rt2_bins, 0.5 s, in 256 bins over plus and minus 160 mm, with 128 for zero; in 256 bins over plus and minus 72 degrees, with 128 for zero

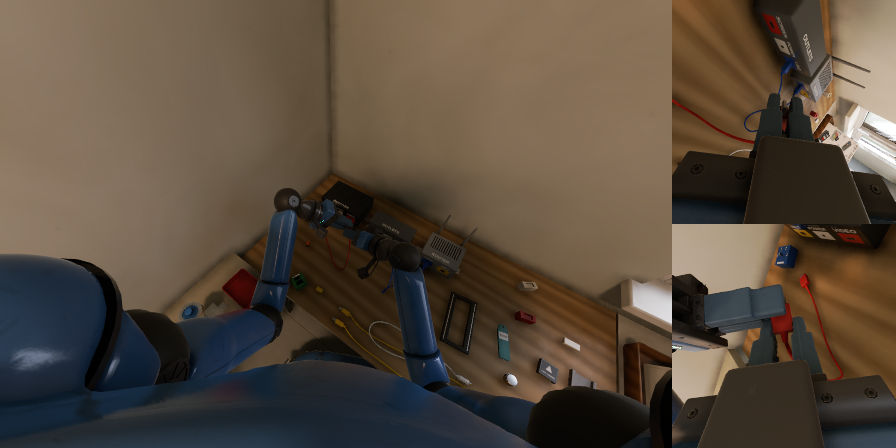R 508 27 180, 57 63 -52, 23 -73 -64, 19. L 539 42 184, 23 -73 -65, 20 -61 76, 10. Base. Camera 103 11 789, 58 9 -81, 15 -99 0

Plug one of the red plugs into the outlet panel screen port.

0 128 128 128 128 128 128 255 127 130 130 128 128 128 193 128 128 128
